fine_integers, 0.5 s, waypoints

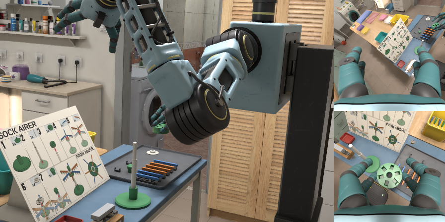R 398 -92 239, 60 36 -71, 51 -86 0, 70, tips 19 -43 131, 19 43 131, -19 35 131, -19 -35 131. L 367 379 563, 68 -47 -57, -71 -62 -33, 112, tips 19 66 131, 19 -66 131, -19 -66 131, -19 66 131. Base. Camera -215 1207 614, 40 -89 -22, -91 -42 5
39765,-9186,23869,-26355,-7270,-10812,6964,1856,-4291,13136,1857,4293,13106,-1857,3460,13123,-1857,-3488,13119,36699,37862,56334,23619,-13198,14179,11170,1858,6612,13103,1857,-6615,13101,-1857,-6615,13101,-1857,6616,13100,0,0,0

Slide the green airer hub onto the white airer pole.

37327,4369,25068,-27488,-4702,-11420,6972,1856,-4296,13137,1857,4347,13099,-1857,2176,12923,-1857,-2216,12930,36692,37960,56307,23607,-13212,14197,11170,1858,6612,13103,1857,-6616,13100,-1857,-6616,13100,-1857,6616,13100,1,5,2
